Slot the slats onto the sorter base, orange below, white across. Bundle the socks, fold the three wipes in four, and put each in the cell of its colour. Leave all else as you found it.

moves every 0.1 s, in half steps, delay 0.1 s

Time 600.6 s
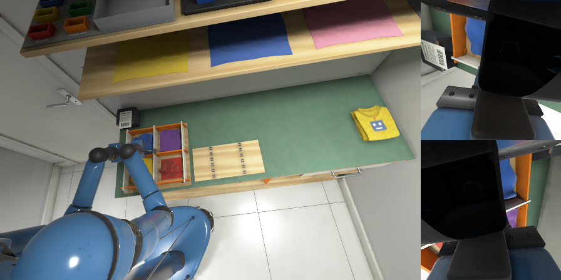C566 R381735341486591539491460591027e429693250 L357736340507591541509540409028e332694239

R548444489490504497504 L521442511490494500505
R566458490490506497500 L535458522490492500500
R576470489491506495505 L542468527490490502504
R581476488491506495500 L544474527490490502500
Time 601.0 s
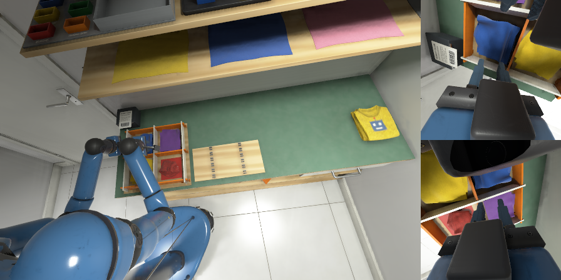C566 R396727339490594533494466594036e431694249 L365727344503594534515533407036e337692250

R581474488491506495504 L544474527491490503505
R579474488491506495500 L545472525492488501500
R577476487491506495503 L545472525492488501503
R573478489493506495500 L539476524492490501500
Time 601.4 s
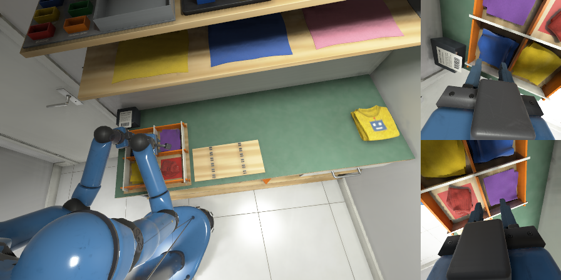C566 R413721336495596527497473596043e434694248 L375721350499596528523527407044e344687262

R562480491495506495500 L533480521492492501500
R548484493495504495500 L526484514494494501500
R533490495 L519488511
R517494496498502498500 L507494505
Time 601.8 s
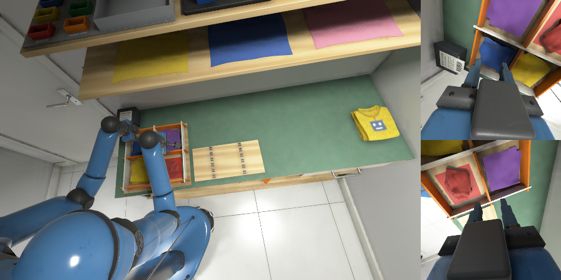C566 R422718335497597525499475597043e435694248 L380718353498597524526524407044e349683269

R502498498498502498503
hold
R500500500500500500500
hold
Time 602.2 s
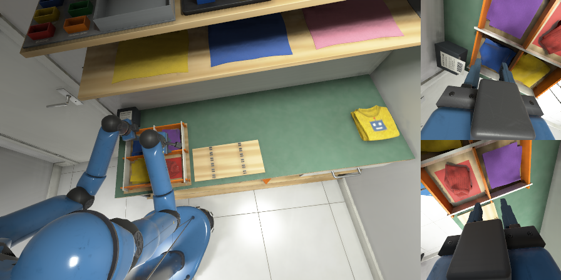C566 R422718335498597524500476597046e435694249 L380718353498597524526524407044e349683269

R500500500500500500503
hold
hold
hold
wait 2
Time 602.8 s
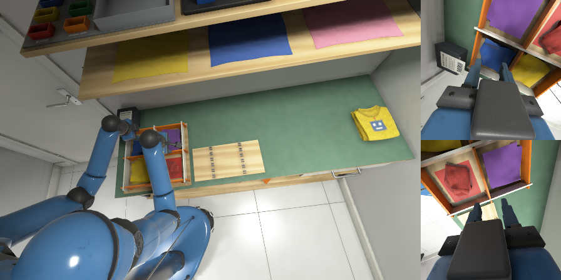C566 R422718335498597524500476597046e435694249 L380718353498597525526524407044e349683269

R496502501 L496502499498494500503
R491504505498500500500 L490504499498488498500
R482506509496498499500 L484506500498480498500
R476508513496498499500 L478510499497476495505
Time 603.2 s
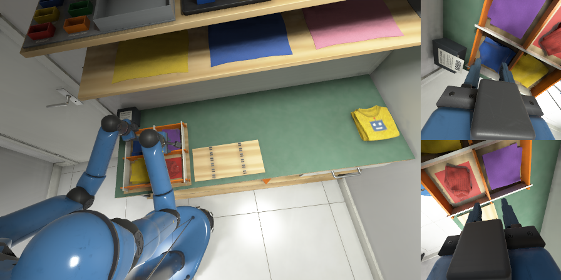C566 R420719336498597523499477597046e434694250 L378719353497597523534523409047e348683269

R471510516496498499500 L474512498495470495500
R469514518496498499503 L470514497495466495500
R469514518494498499500 L468512497495466495500
R469512518494496499504 L470512496495466495503
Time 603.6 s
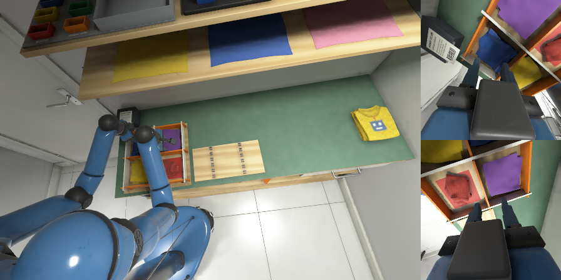C566 R413722339499598519497481598049e432693256 L372722353496598518556517419049e346683270

R467512517496496499500 L470514496495464495500
R467514517496498501500 L468514497495464495500
R467512517494498501500 L470514497497464493500
R469512518494498499503 L470514497497464493504
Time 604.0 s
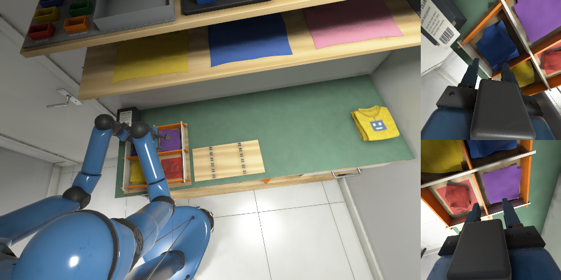C566 R406725344498599515495485599050e429691262 L365725352496599514577512438052e343683270

R467514515494498499500 L470512497495466495500
R467512517494498499500 L470512497495466495500
R469512518496496499500 L470512497495466495500
R469512518496496499500 L470514497495466495503
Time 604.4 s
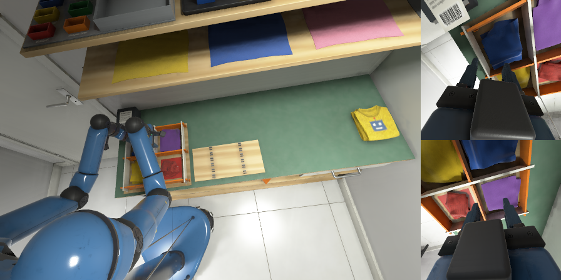C566 R398729348499600510493490599053e426688268 L357728351497600508593506463059e340684270

R467512517494498499500 L472512498495464495500
R467514517494498499503 L470514497497464495500
R467518517496498501500 L470516497497466495500
R465522517496498501500 L472524498495468495500
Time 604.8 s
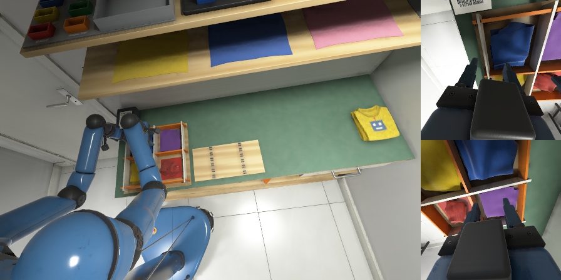C566 R391732352499600505491494599053e422685274 L351732351499600504599501489059e337684271

R457536520494498501500 L473536502494472497500
R452550521491500503500 L473548504496478499500
R455556519493500505500 L475558504498480500500
R461558516495500505500 L479562505498482500500
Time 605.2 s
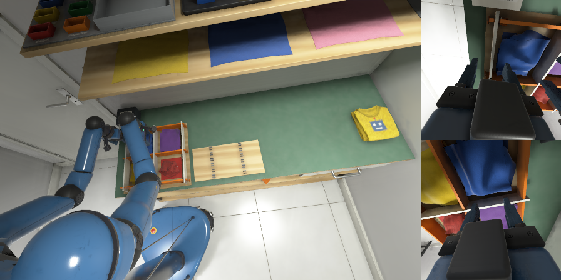C566 R381744356497600500491500600056e416679283 L345744352500600501600500507059e335683272

R476558509498500502500 L490558502498490500500
R492554501 L496554499
R500544498 L500542498
R502528500 L500528498
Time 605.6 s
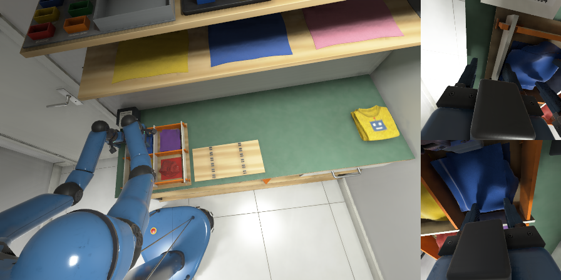C566 R379754357497600499491501600056e413675287 L344754352500600499600500510059e335682274

R502514500 L500514500
hold
hold
hold
hold
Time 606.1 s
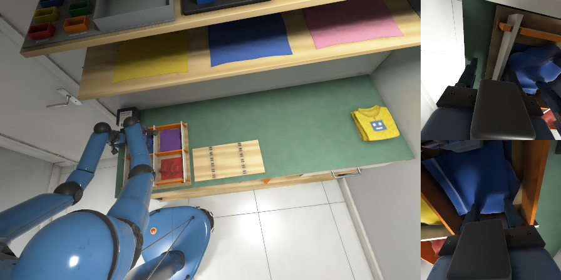C566 R379756357497600499491501600056e413675288 L344756352500600500600500510059e335682274

R500502498
R500504498
hold
R500502500
R500504500
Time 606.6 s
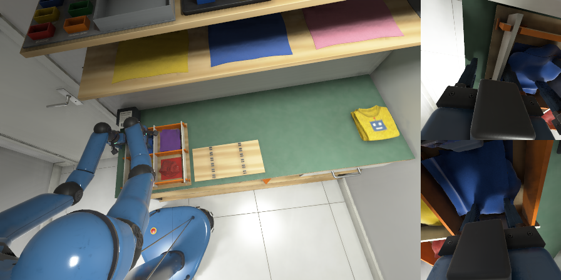C566 R379756357497600499491501600056e413675288 L344756352500600500600500510059e335682274

R500506500
R500506500
R500506500
hold
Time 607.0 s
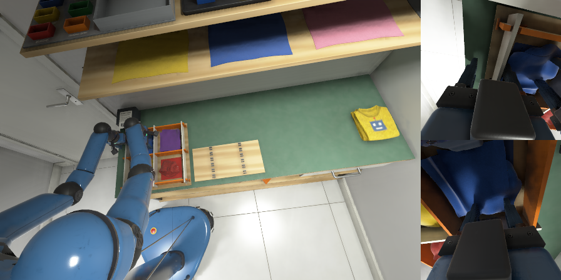C566 R379758357497600499491501600056e413675288 L344756352500600500600500510059e335682274

R500502500
hold
hold
R500504500 L502504500
L502510500
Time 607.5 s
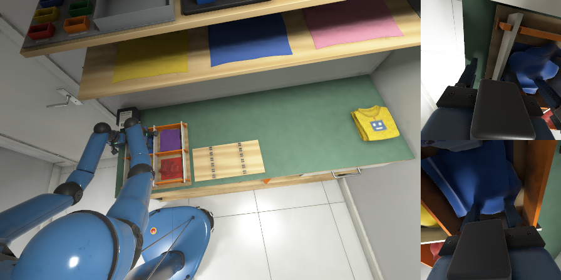C566 R379758357497600499491501600056e413674288 L344757352500600500600500510059e335682274

R500506500 L502512500
L500510500
L500504502
L500502500
hold
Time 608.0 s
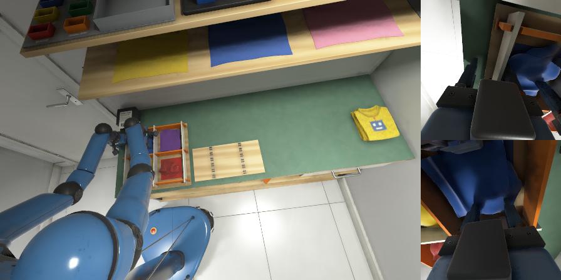C566 R379758357497600499491501600056e413674289 L345758352500600500600500510059e335682275

L500504500
L500506500
hold
L499504504
R500508500 L501506508
L502506510
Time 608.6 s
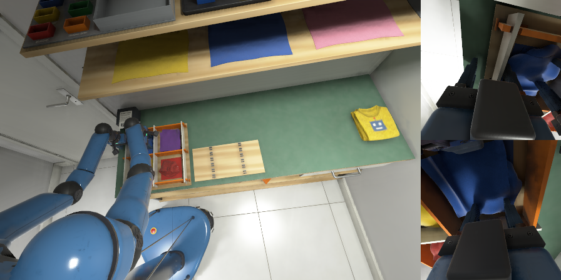C566 R379758357497600499491501600056e413674289 L345758353500600500600500509059e335681276

L504504513
L504504513
L502506512
L502504512
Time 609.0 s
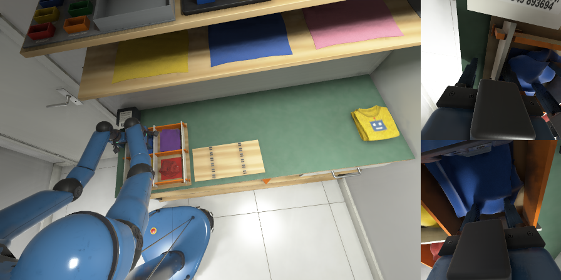C566 R379758357497600499491501600056e413674289 L346758355500600500600500509059e336679278

L502504514
L504504515
L504504513
L502504510
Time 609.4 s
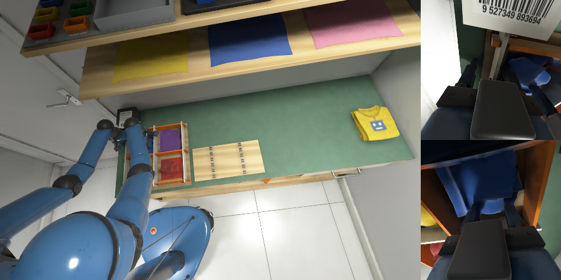C566 R379758357497600499491501600056e413674289 L346758357500600500600500509059e336677282

hold
hold
L500506502
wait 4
R500494500 L500492500
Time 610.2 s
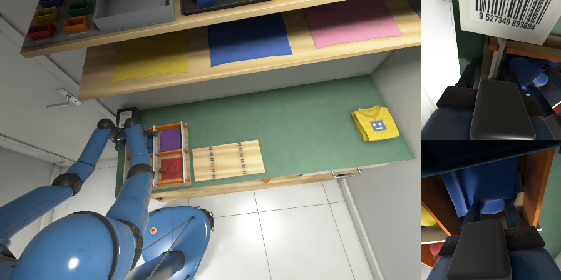C566 R379758357497600499491501600056e412674289 L347758358500600500600500509059e336676282

R500478500 L500478500
R498456500 L500460502
R500440498 L500442500
R507426495 L507430495
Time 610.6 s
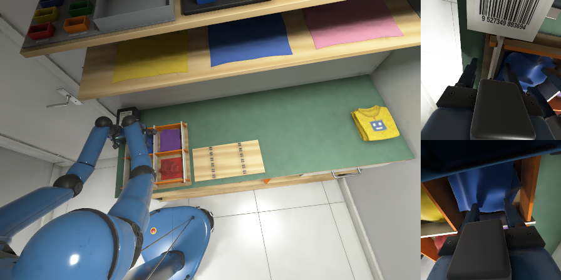C566 R379749357497600499491501600056e414677286 L346750358500600500600500510059e336678280

R520424491 L511432492500500500504
R545444483502500500500 L518452491
R566466476506500499497 L526474490500500500507
R577478471507500497500 L530486486
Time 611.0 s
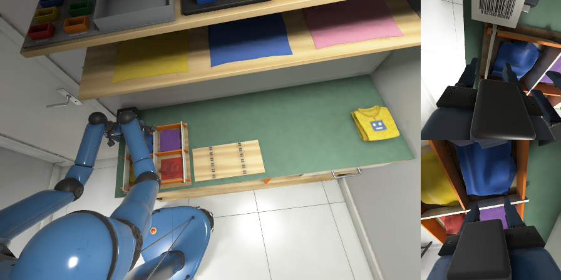C566 R388736353497600502491498600056e420683278 L350739356500600501600500510059e337680277

R582480468507500497500 L533490483498500500509
R582480468507500497500 L533490483
R579480470506500499500 L531490484
R571482472504500499500 L528490486
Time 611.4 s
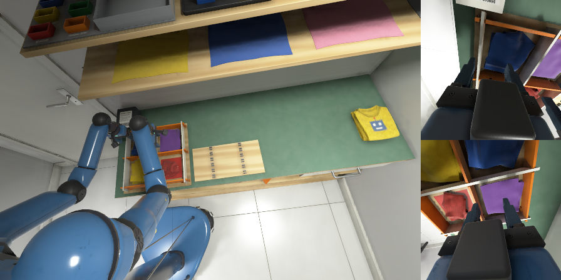C566 R405732347498600507491492599053e428689267 L357736353500600500600500510068e340681275

R560486477505500497497 L524492487
R547490483 L518496491
R532494489502500498500 L511498494500500502503
R517496494 L507498497
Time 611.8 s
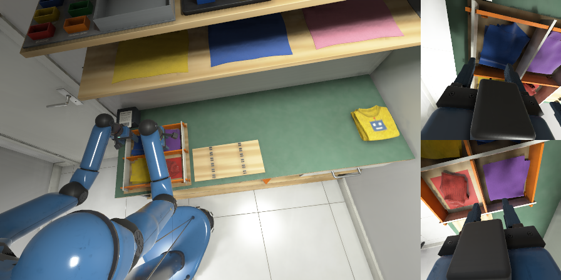C566 R416729343499599510491490599050e432691261 L362735351499600500600501510068e341682274

hold
hold
hold
hold
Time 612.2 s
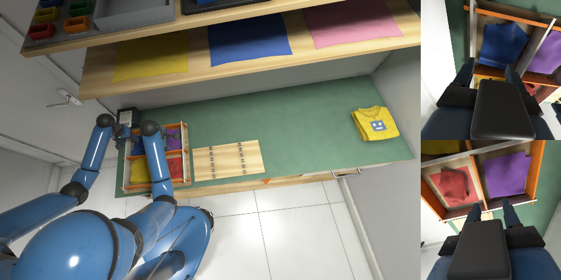C566 R417729343499599510491490599050e432691261 L362735351499600500600501510071e342682274

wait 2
L500502500
L502506500500502500500
L504510501
L504510503
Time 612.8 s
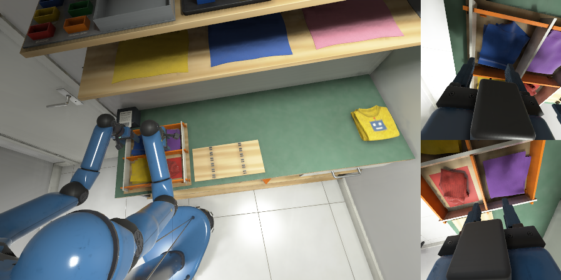C566 R417729343499599510491490599050e432691261 L362736351499600500600501509071e342681274

L504508503500502500500
L504510503
L504510503
L502508502
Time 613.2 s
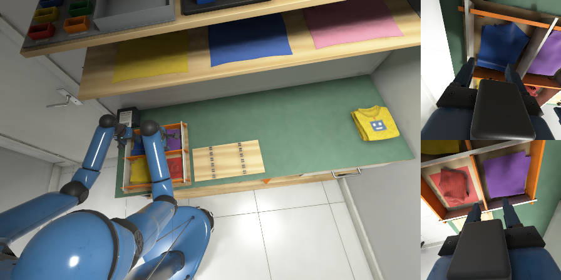C566 R417729343499599510491490599050e432691261 L363739351499600500600501508071e342681275

L502510502500502498500
L504510503
L504508503500502500500
L504510503
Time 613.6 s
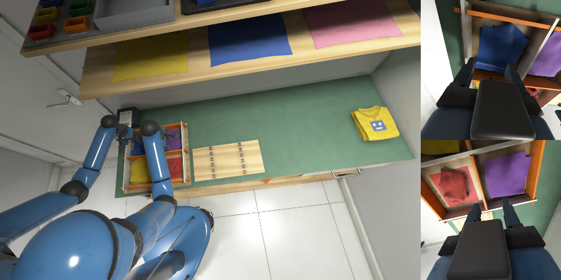C566 R417729343499599510491490599050e432691261 L364741352500600500600500506071e342680275

L504510503
L504510503500502500500
L502510502500502500497
L502510502
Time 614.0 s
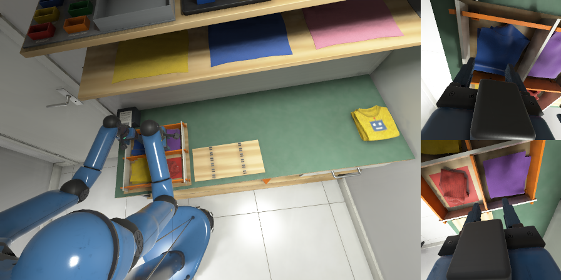C566 R417729343499599510491490599050e432691261 L364743353500600499600500505071e343680276

L502510502502502500500
L504508503
L504510501500502500500
L504510503
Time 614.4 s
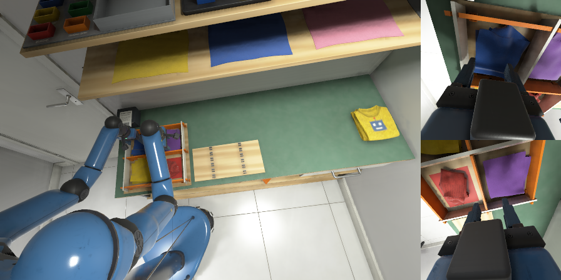C566 R417729343499599510491490599050e432691261 L365746353499600500600501504068e343679277

L504508503
L504508503500502500500
L502510502
L502510500
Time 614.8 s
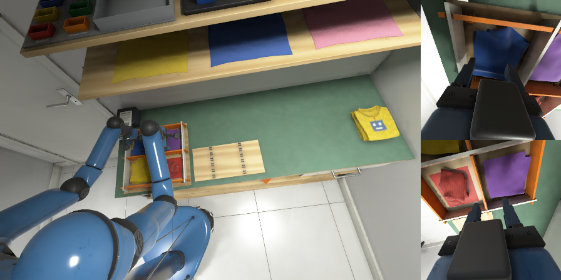C566 R417729343499599510491490599050e432691261 L366748354499600500600501503068e344679278

L500510498
L500510500
L500512500
L502512500
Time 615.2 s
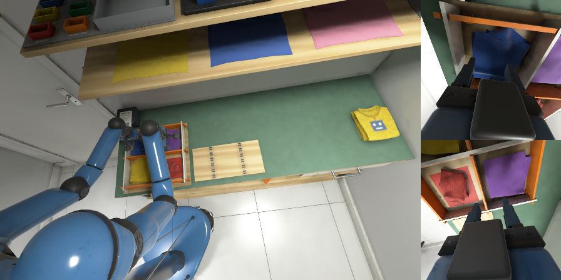C566 R417729343499599510491490599050e432691261 L366751354499600500600501503068e344678278

L502510500
L500510500
L500510500
L500510498
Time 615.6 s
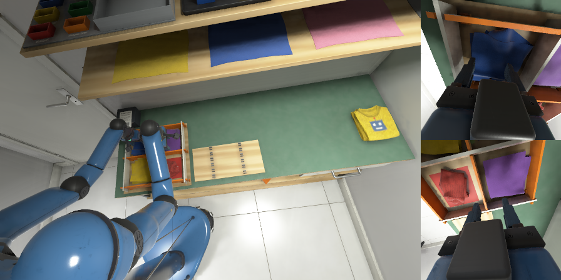C566 R417729343499599510491490599050e432691261 L366753354499600500600501503068e344678279

L500510498
L500510498
L500510498
L500510498
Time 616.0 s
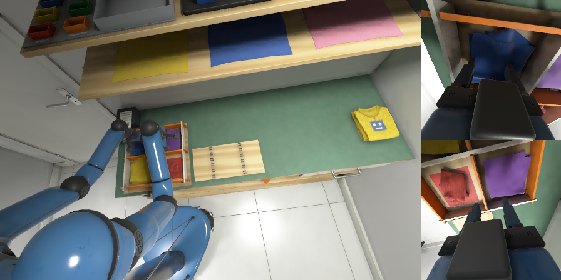C566 R417729343499599510491490599050e432691261 L366755353499600500600501503068e344678279

L501506496
L501502492
L500500488
L500500486500502500500
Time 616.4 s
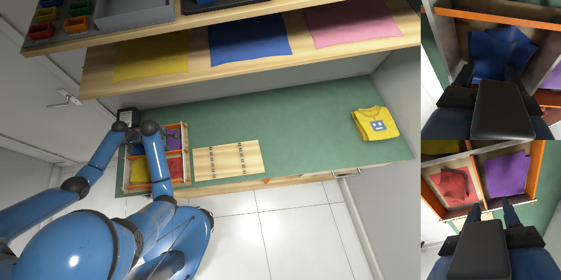C566 R417729343499599510491490599050e432691261 L366756352499600500600501503068e344679278

L500502488
L502502488
L502502488
L500500488
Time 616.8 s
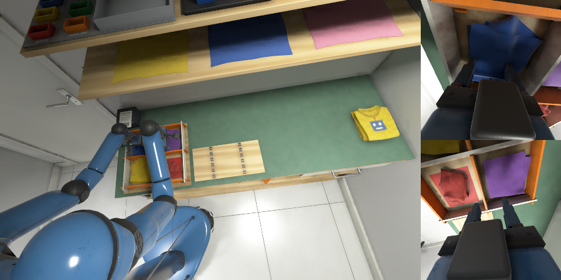C566 R417729343499599510491490599050e432691261 L366757349499600500600501502068e344681275

L500500490
L500500490
L500500488
L502498488
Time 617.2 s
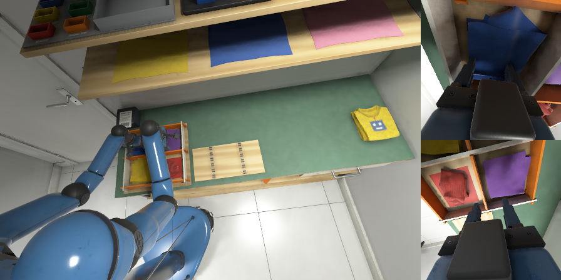C566 R417729343499599510491490599050e432691261 L366757347500600500600500502068e343682272

L502498488
L500500488
L500500488
L500500488
